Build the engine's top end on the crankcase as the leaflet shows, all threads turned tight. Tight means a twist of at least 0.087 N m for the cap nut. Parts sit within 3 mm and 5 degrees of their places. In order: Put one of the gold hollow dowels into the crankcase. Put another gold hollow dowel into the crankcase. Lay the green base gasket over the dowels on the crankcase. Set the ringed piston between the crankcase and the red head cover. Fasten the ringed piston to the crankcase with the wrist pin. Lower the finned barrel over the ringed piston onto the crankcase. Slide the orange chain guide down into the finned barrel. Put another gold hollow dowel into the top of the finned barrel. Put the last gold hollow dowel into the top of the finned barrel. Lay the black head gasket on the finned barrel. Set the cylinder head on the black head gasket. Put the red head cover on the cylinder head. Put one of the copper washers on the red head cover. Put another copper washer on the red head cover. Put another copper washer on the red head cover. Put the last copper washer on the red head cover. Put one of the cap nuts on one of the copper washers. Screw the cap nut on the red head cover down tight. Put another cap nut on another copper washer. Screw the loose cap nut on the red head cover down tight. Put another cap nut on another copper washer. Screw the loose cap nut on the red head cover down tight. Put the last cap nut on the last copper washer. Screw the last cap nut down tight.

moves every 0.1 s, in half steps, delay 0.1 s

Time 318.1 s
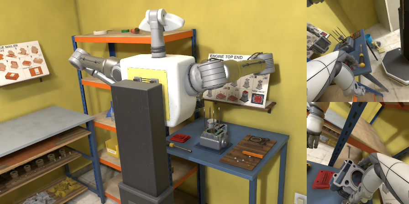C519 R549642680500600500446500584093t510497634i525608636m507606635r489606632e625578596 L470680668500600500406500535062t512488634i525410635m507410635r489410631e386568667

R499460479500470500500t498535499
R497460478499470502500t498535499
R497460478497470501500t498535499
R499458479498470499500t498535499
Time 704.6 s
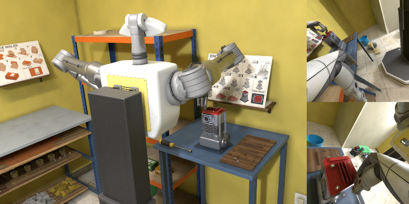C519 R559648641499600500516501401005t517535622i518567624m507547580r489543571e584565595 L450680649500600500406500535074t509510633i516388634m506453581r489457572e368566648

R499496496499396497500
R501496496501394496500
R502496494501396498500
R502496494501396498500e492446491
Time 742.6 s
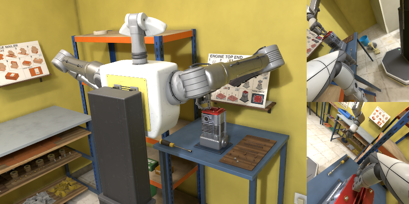C519 R560649640500600499414500551000t518541623i520561625m507549569r489547561e618567558 L450680649500600500406500535074t509510633i516388634m506453581r489457572e368566648

hold
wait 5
Rt503513494i502488494
Rt500499500i500499500
Ri500501500
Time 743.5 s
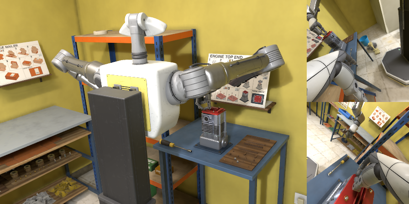C519 R560649640500600499414500551000t518541623i521561625m507549569r489547561e618567558 L450680649500600500406500535074t509510633i516388634m506453581r489457572e368566648

R499498496
Rt500498500i500502500
Rt500498500m500500501
Rt499495499i499504499m500499505r500498505
Rm500500506r500497507
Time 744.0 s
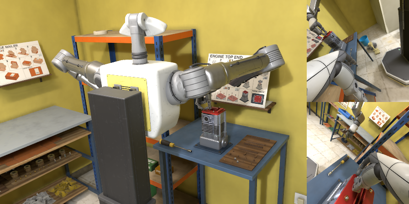C519 R560649640500600499414500552001t518538623i520563625m507548570r489546562e618567558 L451680649500600500406500535074t509510633i516388634m506453581r489457572e368566648

Rm500500506r500497507
Rt500499500i499501500m500500506r500499505
Rm500499505r500500503
Rm499500502r500500502
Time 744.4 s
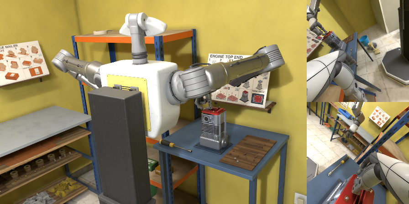C519 R560649640500600499414500552005t517535623i519566624m507548578r489544570e618567558 L450680649500600500406500535074t509510633i516388634m506453581r489457572e368566648

Rm499500502
Rm500500501r500500501
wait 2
R503484503502502501500
R508470509
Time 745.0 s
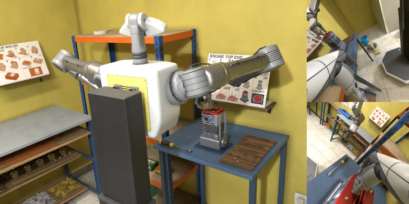C519 R560648640499600500415500552005t517535623i518566624m507547580r489544571e618567558 L450680649500600500406500535074t509510633i516388634m506453581r489457572e368566648

R510468509
R508474509
R506482506
R503488503
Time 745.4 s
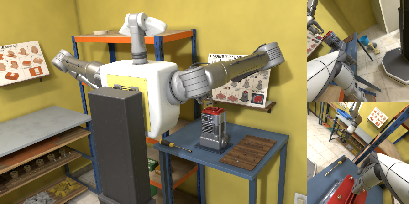C519 R561642643499600500415500552005t517535623i518566624m507547580r489544571e618564558 L450680649500600500406500535074t509510633i516388634m506453581r489457572e368566648

hold
R501496498
hold
hold
hold
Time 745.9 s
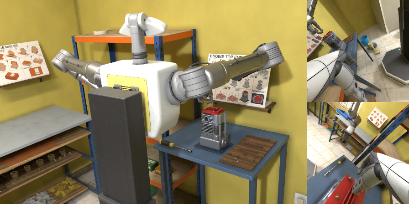C519 R562642643499600500415500552005t517535623i518566624m507547580r489544571e618564558 L450680649500600500406500535074t509510633i516388634m506453581r489457572e368566648

R509500480500494500500t500498500i500502500
R519500460500486500500
R532498439500478500500
R542498423499470502500
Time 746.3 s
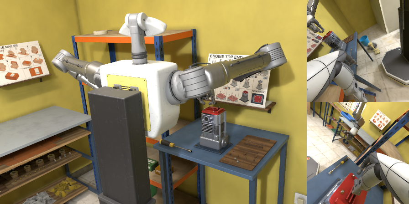C519 R566642636500600500410500544008t517534623i518568624m507548580r489544571e621565552 L450680649500600500406500535074t509510633i516388634m506453581r489457572e368566648

R544504417499466502500
R544514417497466501500
R539528424497464501500
R534542433497464501500
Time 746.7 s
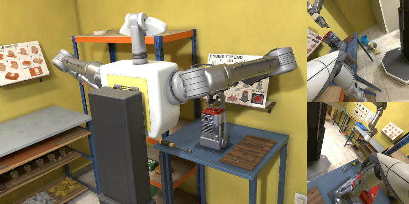C519 R575645619499600500402499519008t517534623i518568624m507548580r489544571e625569540 L451680649500600500406500535074t509510633i516388634m506453581r489457572e368566648

R531560443497464501500
R527572448497464501500
R524582451498464499500
R523586455498464499500
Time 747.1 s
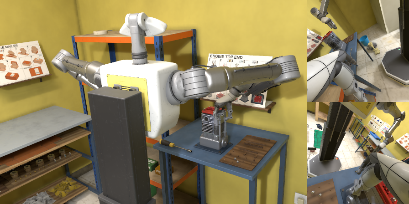C519 R581660608498600499400498492008t517534623i518568624m507548580r489544571e626578538 L451680649500600500406500535074t509510633i516388634m506453581r489457572e368566648

R522586457498466499500
R522586457498466499500
R522586457498466499500
R521584456498466499500
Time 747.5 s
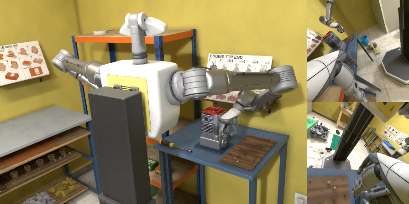C519 R586680598498600497406497466008t517534623i518568624m507548580r489544571e625589540 L451680649500600500406500535074t509510633i516388634m506453581r489457572e368566648

R520580458498466499500
R519572462498470499500e487534521
R515552473501478498500
R508530482501486498500
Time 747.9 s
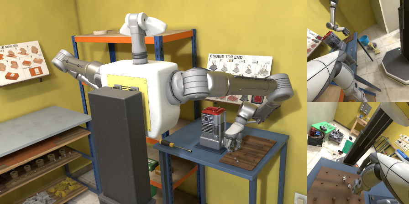C519 R590695591498600496416496446008t517534623i518568624m507548580r489544571e623597543 L451680649500600500406500535074t509510633i516388634m506453581r489457572e368566648

R504514489
R502506494500498500500
R501502496500498500500
hold
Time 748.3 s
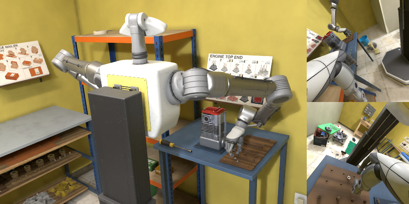C519 R591698590498600495418496443008t517534623i518568624m507548580r489544571e622598543 L450680649500600500406500535074t509510633i516388634m506453581r489457572e368566648

hold
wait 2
R502504494500494500500
R503508490500488500500
R504510489500486500500
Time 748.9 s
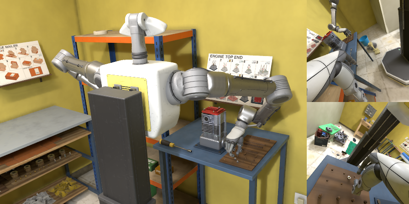C519 R591698589498600495420496441008t517534623i518568624m507548580r489544571e622599544 L451680649500600500406500535074t509510633i516388634m506453581r489457572e368566648

R506512487500484500500
R506512487500484500500
R506512489501484498500
R503512490501490498500
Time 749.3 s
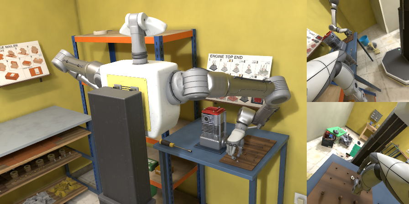C519 R592701587499600495427496432008t517534623i518568624m507548580r489544571e621600546 L451680649500600500406500535074t509510633i516388634m506453581r489457572e368566648

R502512494500496500500
R502514494
R502514494
R501508496
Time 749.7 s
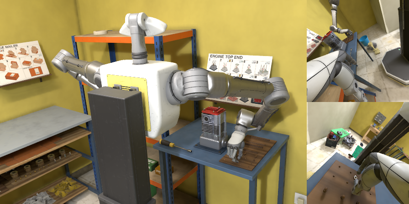C519 R592704586499600495430496429008t517534623i518568624m507548580r489544571e620602546 L451680649500600500406500535074t509510633i516388634m506453581r489457572e368566648

hold
hold
Rt501504500i500496500
Rt501506500i500495500
Ri500495500
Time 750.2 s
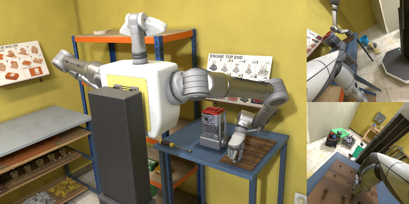C519 R593705586499600495430496429006t517535623i518566624m507548580r489544571e620602546 L450680649500600500406500535074t509510633i516388634m506453581r489457572e368566648

Rt501506500i501495500
Rt501506500i501495500
Rt501506500i501494500
Rt500503498i500497498
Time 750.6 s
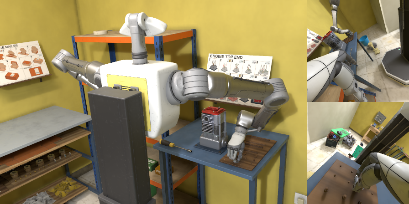C519 R593705586499600495430496429000t518541623i519562625m507547580r489544571e620602546 L451680649500600500406500535074t509510633i516388634m506453581r489457572e368566648

Rt501505497i501495496m500500498r500500498
Rm500500496r500500497
Rt501507498i501494498r500500497
Rt501507498i501493498m500500497r500500497
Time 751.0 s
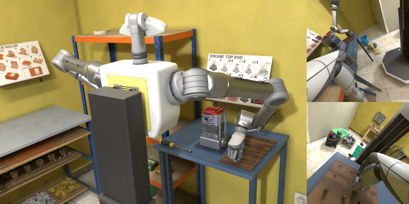C519 R593705586499600495430496429000t518541622i519561623m507548577r489544569e620602546 L451680649500600500406500535074t509510633i516388634m506453581r489457572e368566648

Rt501508498m500500497r500500497
Rt501509497i501492497m500500497r500500497
R501496498t501510496i501491496m500500497r500500497
R501484498t501510496m500500497r500501497
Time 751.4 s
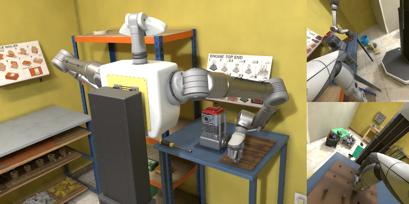C519 R593705586499600495430496429000t518542623i519561624m507548573r489544565e620602546 L450680649500600500406500535074t509510633i516388634m506453581r489457572e368566648

R501478498500498500500
R500478500500494500500t501510496m500500497r500501497
R499478504500486500500t501507497i502493497m500501497r500501498
R499476508500476500500t501505498i501495498m500501498
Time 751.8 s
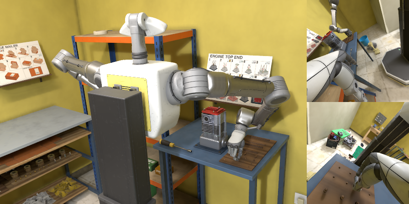C519 R593701586500600495432496427000t518542623i519561624m507548570r489545562e621598547 L451680649500600500406500535074t509510633i516388634m506453581r489457572e368566648

R498476512500468500500m500500501r500501500
R498474512500464500500r500500501
R498474512500462500500
R500474513500464500500m500500501r500500501
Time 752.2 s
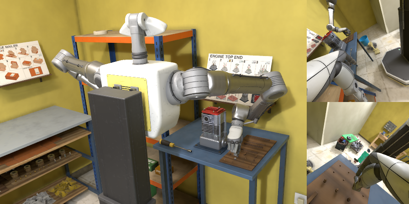C519 R592695589501600496452496412000t518542623i519560624m507548570r489546562e619594554 L451680649500600500406500535074t509510633i516388634m506453581r489457572e368566648

R500472513498464499500r500500501
R498472514498464499500
R498474514500464500500t501506498i501495497
R500474513500464500500t501505498
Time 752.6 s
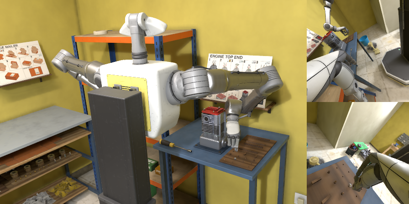C519 R592690593502600496478496402000t518542623i519560624m507548570r489546563e617589560 L450680649500600500406500535074t509510633i516388634m506453581r489457572e368566648

R500472513501464498500
R500472513501462498500
R500472513500462500500
R498474512500464500500t501506497i501494497e485468527
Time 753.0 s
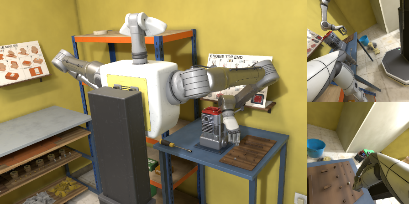C519 R592684596503600497507497400000t518542623i519561624m507548570r489546563e614583565 L450680649500600500406500535074t509510633i516388634m506453581r489457572e368566648

R498474512498464499500t501507497i501493497m500500499r500500499
R500472513498464499500i501494497
R500472513500464500500t501507497i501493497m500500498r500501498
R500472513500464500500t501508497i501492496
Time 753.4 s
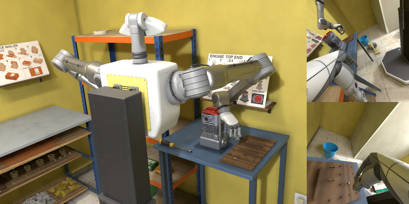C519 R592679599504600497531496405000t518542623i519561624m507548570r489546562e612577569 L450680649500600500406500535074t509510633i516388634m506453581r489457572e368566648

R498472512500464500500t501509497
R498472512501464498500t501510496i502491495m500501499
R500474513501464498500t501510496
R500474513500464500500t501510496r500500499
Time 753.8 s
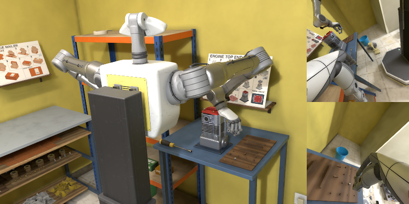C519 R592672603505600499559496419000t518542623i519561624m507549568r489547561e610569572 L450680649500600500406500535074t509510633i516388634m506453581r489457572e368566648

R500472513500464500500t501510496
R500472513500464500500
R500472513500462500500
R499474510500462500500
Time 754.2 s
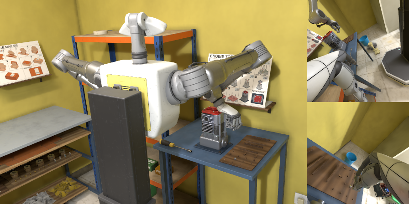C519 R592666607505600500579496439000t518542623i519561624m507549568r489547560e609562572 L450680649500600500406500535074t509510633i516388634m506453581r489457572e368566648

R498472512502464501500
R500472513500464500500
R500472513501464498500
R501474511503464499500
